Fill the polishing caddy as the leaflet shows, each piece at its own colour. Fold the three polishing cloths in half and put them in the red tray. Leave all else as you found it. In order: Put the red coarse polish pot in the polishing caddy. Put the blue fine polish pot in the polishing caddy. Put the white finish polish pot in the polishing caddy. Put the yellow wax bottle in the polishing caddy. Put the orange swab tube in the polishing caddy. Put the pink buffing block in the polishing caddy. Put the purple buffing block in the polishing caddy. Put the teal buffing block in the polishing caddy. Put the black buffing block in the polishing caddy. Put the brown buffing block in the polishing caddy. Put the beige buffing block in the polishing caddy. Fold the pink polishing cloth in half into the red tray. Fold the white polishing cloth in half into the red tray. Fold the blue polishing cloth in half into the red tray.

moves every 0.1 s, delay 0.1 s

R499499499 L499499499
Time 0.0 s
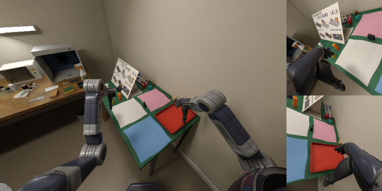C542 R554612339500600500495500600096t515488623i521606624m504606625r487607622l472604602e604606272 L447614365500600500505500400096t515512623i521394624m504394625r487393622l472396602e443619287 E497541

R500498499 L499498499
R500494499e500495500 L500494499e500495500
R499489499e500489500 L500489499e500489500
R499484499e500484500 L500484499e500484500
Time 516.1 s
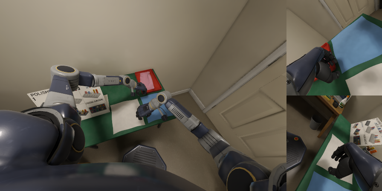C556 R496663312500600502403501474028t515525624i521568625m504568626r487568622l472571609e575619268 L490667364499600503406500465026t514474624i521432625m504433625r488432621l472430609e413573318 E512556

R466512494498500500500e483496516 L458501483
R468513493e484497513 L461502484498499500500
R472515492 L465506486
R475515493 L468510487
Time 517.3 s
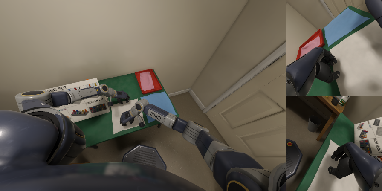C556 R471677307500600500403500474027t515526624i521568625m504568626r487568622l472571609e560618276 L458677353500600500407500464026t514474624i521432625m504433625r488432621l472430609e393583296 E512556

R501500499
hold
R501500499 L500500499
R501502499 L500502499
R501504500 L501504499
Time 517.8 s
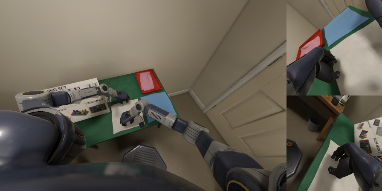C556 R471678307500600501403500474027t515526624i521568625m504568626r487568622l472571609e560618276 L458678353500600500407500464026t514474624i521432625m504433625r488432621l472430609e393583296 E512556

R501506500 L501505500
R501506499 L500506500e503510497
R501507499 L500507499
R501508499 L500507499
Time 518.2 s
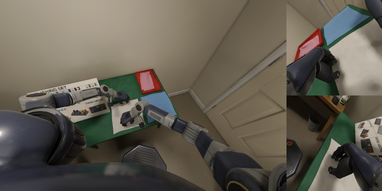C556 R471680307500600501403500474027t515526624i521568625m504568626r487568622l472571609e559619276 L458680353500600500407500464026t514474624i521432625m504433625r488432621l472430609e394586296 E512556

R501507499 L500507499
R501506499 L501506499
R500505499 L501504499
L501503499
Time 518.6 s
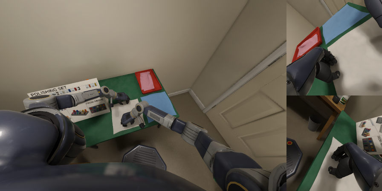C556 R471684307500600500403500474027t515526624i521568625m504568626r487568622l472571609e559619275 L458684353500600500407500464026t514474624i521432625m504433625r488432621l472430609e395589295 E512556

hold
R501500499
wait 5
R502499498
hold
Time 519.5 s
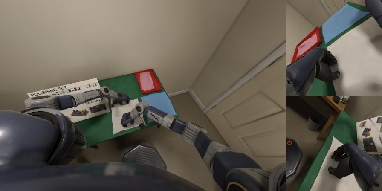C556 R471684307500600501403500474027t515526624i521568625m504568626r487568622l472571609e558619275 L458684353500600500407500464026t514474624i521432625m504433625r488432621l472430609e396589295 E512556

hold
hold
R501501499499500501500
R501503499499500503500
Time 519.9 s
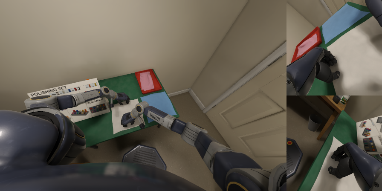C556 R471684307500600501403500474027t515526624i521568625m504568626r487568622l472571609e559619275 L458684353500600500407500464026t514474624i521432625m504433625r488432621l472430609e396589295 E512556

R501504499499500503500
hold
R501503499
hold
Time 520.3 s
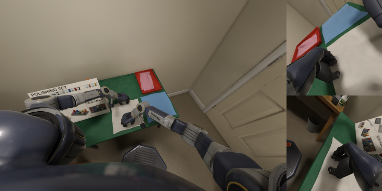C556 R471685307497600499403497475027t515526624i521568625m504568626r487568622l472571609e558620275 L458684353500600500407500464026t514474624i521432625m504433625r488432621l472430609e395589295 E512556

hold
R501502498
Rt500503500i500499500m500498500r500494500l500493500
R502502499t501513497i500493499m500495499
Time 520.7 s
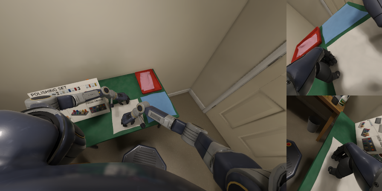C556 R471684307497600499403497475027t515526624i521568625m504568626r487568622l472571609e559619274 L458684353500600500407500464026t514474624i521432625m504433625r488432621l472430609e396589295 E512556

R503502499t500504500i500496500r500496500l500496500
R503502499t500504499i500499500m500498499r500497500l500497500
R503501499t501513497i500496499m500496499r500497500l500497500 L500499499
R503501499t499502501i500497501m500497501r500498500l500498500
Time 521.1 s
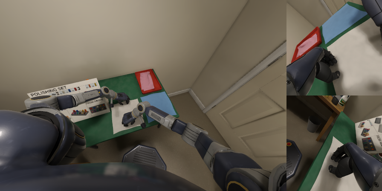C556 R472685308497600499403497475017t516532623i521563625m504563625r487562622l472563609e559620274 L458684353500600500407500464026t514474624i521432625m504433625r488432621l472430609e395589295 E512556

R503501499m500496501r500497500l500497500
R504501499t499499502i500497501m500496501
R504502499t499501501i500495500m500495500r500496500l500496500
R504503500i500496499m500498499r500496500l500496500
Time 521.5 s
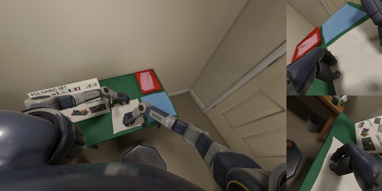C556 R473684308497600499403496475009t515536624i521561626m504559626r487559622l472561609e560620274 L458684353500600500407500464026t514474624i521432625m504433625r488432621l472430609e396589295 E512556

Rt501514495i499487496m500495498r500493500l500493500
R504504499t503527487i499480492m500492496r500494500l500494500
Rt503526487
Rt502517492i499489495
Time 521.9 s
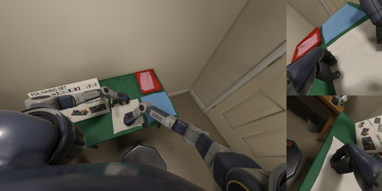C556 R474685308497600499403496475000t515546621i521553624m504552623r487552622l472554609e560620273 L458684353500600500407500464026t514474624i521432625m504433625r488432621l472430609e395589295 E512556

Rt503512495i499490496m501498500
R501499499500500500500t501491504i500503501m500504502r500505500l500505500
Rm500504502
R500500499i500503502
